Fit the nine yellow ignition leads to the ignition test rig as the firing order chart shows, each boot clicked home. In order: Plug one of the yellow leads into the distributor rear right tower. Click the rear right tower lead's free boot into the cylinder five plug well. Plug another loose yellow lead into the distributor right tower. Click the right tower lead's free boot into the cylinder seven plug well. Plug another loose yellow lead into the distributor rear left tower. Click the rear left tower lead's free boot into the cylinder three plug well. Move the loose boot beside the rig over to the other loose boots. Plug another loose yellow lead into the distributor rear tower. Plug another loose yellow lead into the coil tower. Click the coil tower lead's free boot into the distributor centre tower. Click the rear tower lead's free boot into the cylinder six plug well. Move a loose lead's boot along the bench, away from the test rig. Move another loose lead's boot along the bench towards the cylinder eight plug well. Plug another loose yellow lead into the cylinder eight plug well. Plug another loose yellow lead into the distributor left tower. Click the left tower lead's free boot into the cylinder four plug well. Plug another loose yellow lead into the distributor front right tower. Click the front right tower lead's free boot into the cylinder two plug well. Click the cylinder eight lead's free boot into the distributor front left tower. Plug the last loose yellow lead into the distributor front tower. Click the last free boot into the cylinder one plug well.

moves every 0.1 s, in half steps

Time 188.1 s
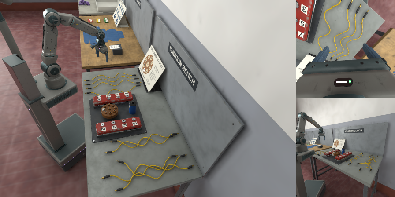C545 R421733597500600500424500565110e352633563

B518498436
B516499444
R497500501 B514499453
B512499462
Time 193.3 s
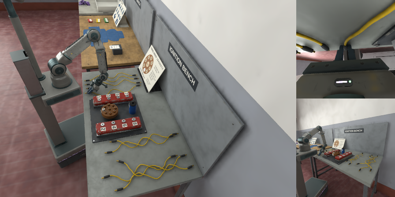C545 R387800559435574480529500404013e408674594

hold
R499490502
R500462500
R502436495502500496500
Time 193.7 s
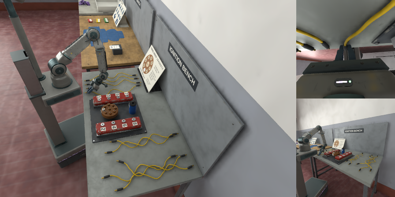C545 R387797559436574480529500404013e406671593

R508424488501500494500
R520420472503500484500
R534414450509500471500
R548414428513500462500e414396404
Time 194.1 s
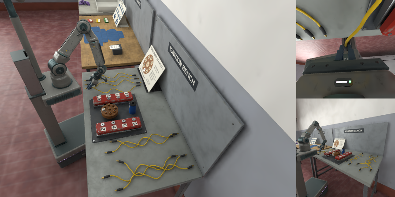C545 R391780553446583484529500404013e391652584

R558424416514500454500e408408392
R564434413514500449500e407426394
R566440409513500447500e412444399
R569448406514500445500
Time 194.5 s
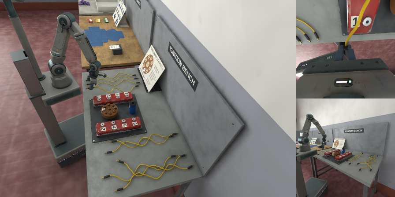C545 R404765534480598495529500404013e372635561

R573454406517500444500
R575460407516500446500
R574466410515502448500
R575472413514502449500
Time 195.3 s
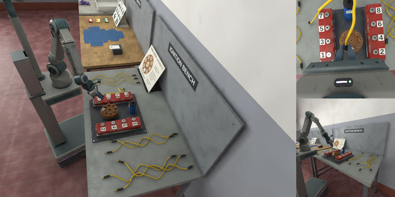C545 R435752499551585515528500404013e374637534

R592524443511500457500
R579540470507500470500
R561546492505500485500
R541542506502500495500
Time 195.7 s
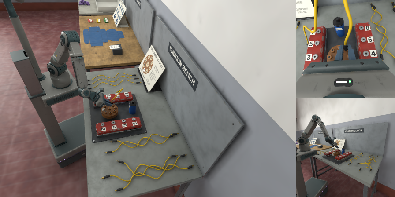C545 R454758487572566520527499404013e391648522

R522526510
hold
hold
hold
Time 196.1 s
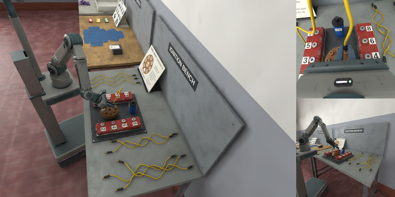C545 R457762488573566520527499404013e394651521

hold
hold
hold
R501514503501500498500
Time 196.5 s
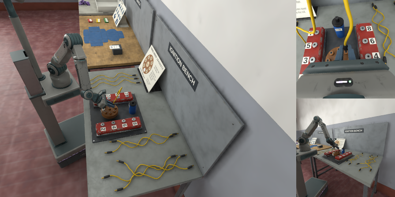C545 R457762488572566520527500404013e394651521

R501528503
R501530503
R501524503
R499522502
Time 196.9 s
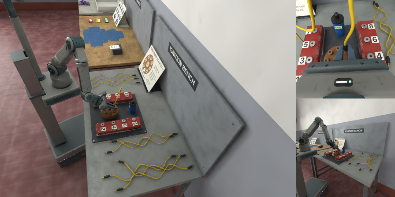C545 R457767489573565520527500404013e397654519

R500518500
R500510500
hold
hold
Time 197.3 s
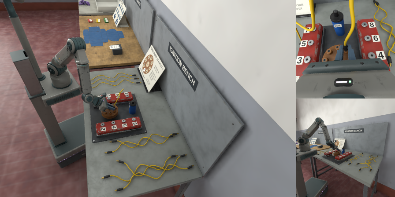C545 R457770489573565520527499404013e399656518

R499514502
R499524502501500503500
R501528503499500506500
R501528503
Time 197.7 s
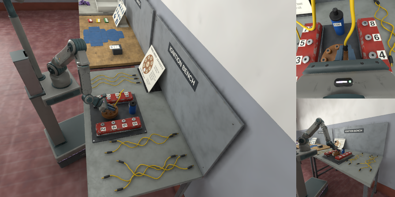C545 R457771489573565520527499404013e400657518

R501526503
R499522502501500503500
R499522502501500503500
hold
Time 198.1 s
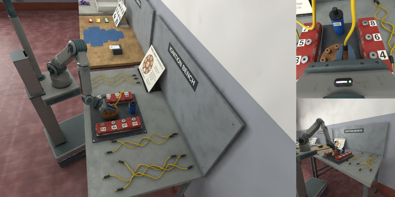C545 R457772489574564520527499404013e401659517

hold
R499510502
R499500502
R498498504
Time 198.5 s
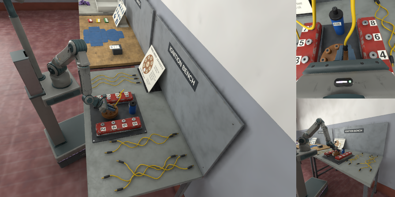C545 R457772489573565520527500404013e400658517

hold
hold
R499498502500498500511
hold
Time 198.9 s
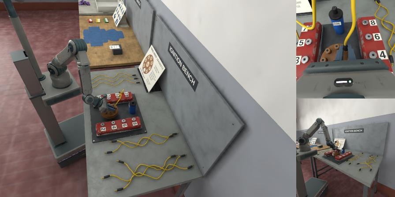C545 R457772489573566520527499404018e400658518

R497498501
hold
R490488498
R475468493
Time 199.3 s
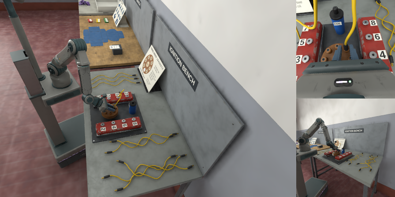C545 R456771489573566520528499404024e399657518

R458452490500498500500
R450446488499494502500
R442448502498474505500
R430450519494444513500
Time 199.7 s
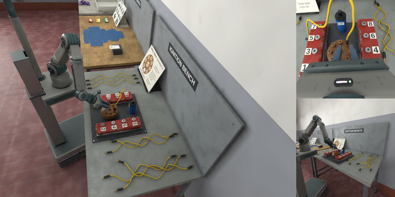C545 R446760488570567526536499407024e390649519

R431458537490422517500
R446470550485410518500
R470482561482406516500
R487488562480404515500
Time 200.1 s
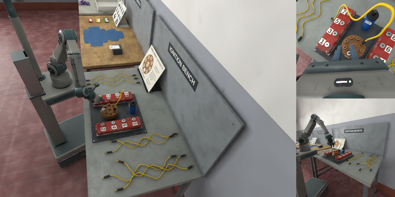C545 R434753498536578551584498445024e387646523

R499492565478404510500
R505496566478404505500
R512500565478404501500
R516504562477404496500
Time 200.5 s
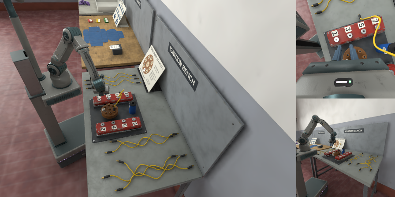C545 R435752511494588547599499514024e391646533

R518506563479406493500
R520508562481406489500
R523510561484406486500
R526512558488406483500
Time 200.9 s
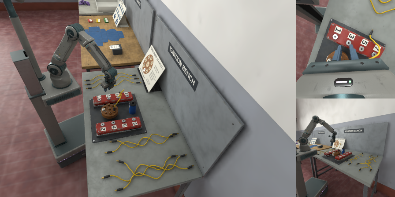C545 R439754525476595522565499576024e392645544

R524514557490406482500
R524516557494406480500
R527518556497406479500
R528518554501406478500
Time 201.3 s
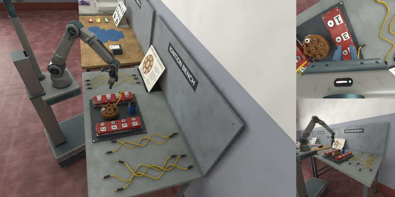C545 R444757535481598503507499600024e390643550

R528520554505406480500
R526520554507408479500
R526522554511408481500
R527526552516406485500
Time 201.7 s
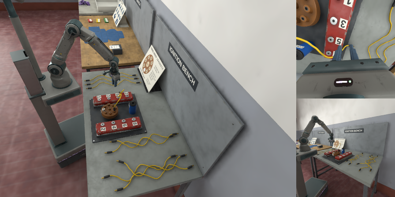C545 R451762549498600499433500574024e389643550

R527532552518406489500
R527540552520406489500
R524554548519414491500
R519570540518428495500
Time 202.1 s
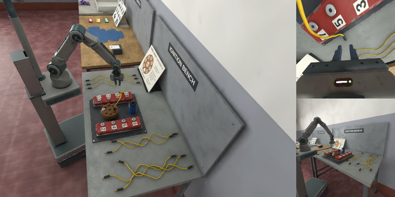C545 R457771560501599513401500514024e398649541

R514576526512452499500
R506566511506478501500
R500544504503494499500
R497520501
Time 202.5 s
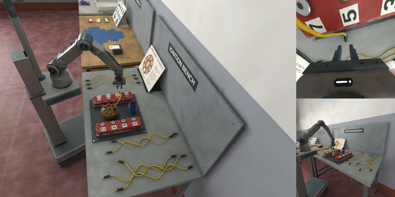C545 R459785563498598519400500491024e408659537

hold
hold
hold
R500520496496502500500
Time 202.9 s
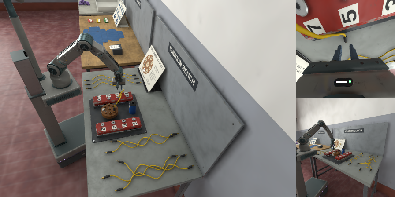C545 R459786563499598519400500492024e408659536

R499542493494502499500
R500546496496502500500
R500540496496502500500
R499532497
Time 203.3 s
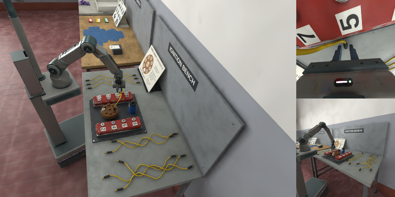C545 R459795562499599515400500493024e413664539

R498526499
R500514500
R500504500
hold
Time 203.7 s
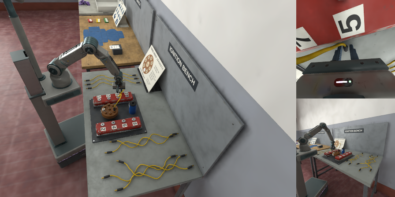C545 R458798562499599515400500493024e415666539

hold
R500500500500500500476
hold
hold
hold
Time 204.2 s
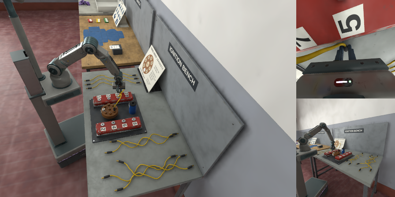C545 R458798562499599515400500493014e415666539

R500494500
R500472500
R501444498498500499500
R499428493492498499500
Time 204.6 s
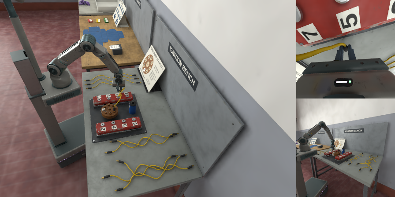C545 R458790562499599514400500493014e411662540

R498424486478496499500
R496416465452490496500e447444579
R496408446426484493500e441450605
R498416431413484489500e447468621
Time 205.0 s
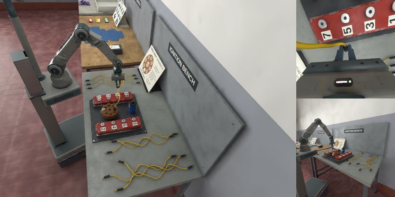C545 R457771553504597474401500484014e400650554

R502432422409484483500e462492621
R507458417416484482500e487516606
R509488418430486484500
R511516432457490489500
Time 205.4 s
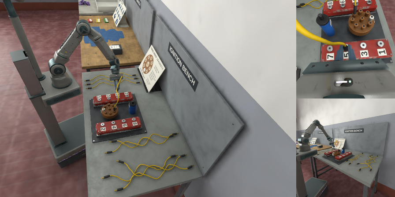C545 R459765536519568429403500474014e396652576

R510532454
R505526474
hold
hold
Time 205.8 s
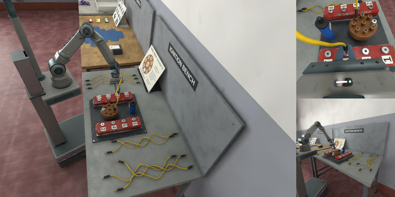C545 R460769531520565427404500473014e401657579

hold
hold
R500512500498500499500
R500524500
R500526500
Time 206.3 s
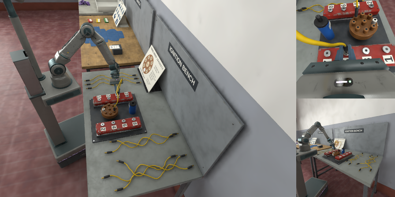C545 R460772531520565427404500473014e402659581

R501518498
R501516498
R500514500
R500512500
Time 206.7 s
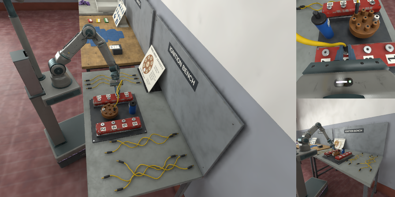C545 R460775531520565426404500474014e404662582

hold
hold
hold
R500512500
R501522498502500501500
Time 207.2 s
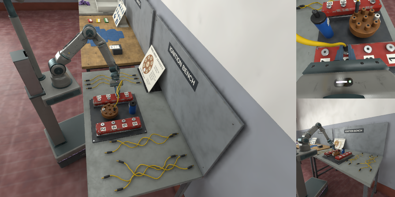C545 R460776531520564426404500473014e405663583

R501528498505500502500
R501530498
R500528500
R500528500502498501500
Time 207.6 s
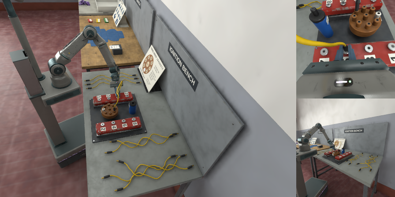C545 R460778531521564426404501474015e406664583

hold
hold
hold
R500510500
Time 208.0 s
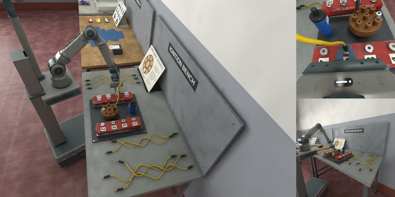C545 R460778531521563426404501473014e406665585

R500500500505500504500
R500498500
hold
hold
R500498500500500500510
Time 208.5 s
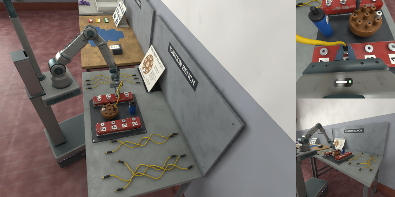C545 R460778531520565427404500473014e406664583

hold
hold
hold
R498490510
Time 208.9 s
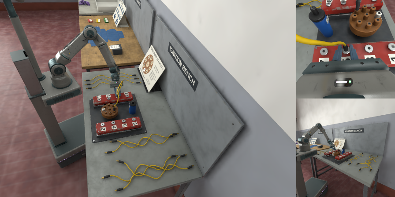C545 R460778531520565427404500473024e405664583

R493468525
R488452541500502500500
R483448547502508501500
R480448553508528501500
